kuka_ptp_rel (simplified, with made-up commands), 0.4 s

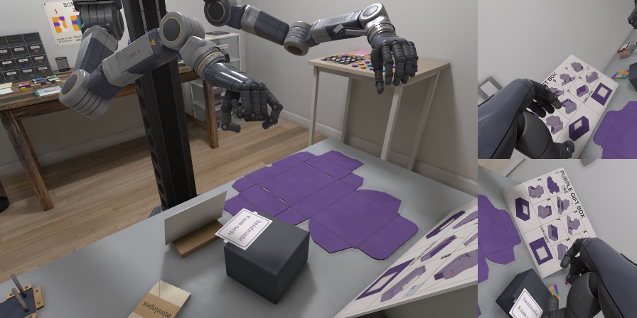R joints 27 66 -55 77 35 -64 0, 691 -143 228, 35 -16 -92, 84 49 23, 29, tips 16 16 107, 16 77 107, 6 44 74, -10 40 66, -21 39 60. L joints 35 73 -52 45 103 -52 -56, 742 214 257, 40 -37 -84, -62 57 -54, 52, tips 15 -14 124, 21 -80 125, 4 -81 126, -12 -81 122, -28 -82 110. Torso joints 578. Base. Camera 1104 -466 473, -71 50 -50, 60 80 -5

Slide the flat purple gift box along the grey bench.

R: PTP_REL {A1 -6.70, A2 5.15, A3 -1.50, A4 -13.84, A5 5.08, A6 11.37, A7 -11.13}
L: PTP_REL {A1 0.10, A2 0.01, A3 -0.05, A4 0.24, A5 -0.07, A6 0.03, A7 0.20}
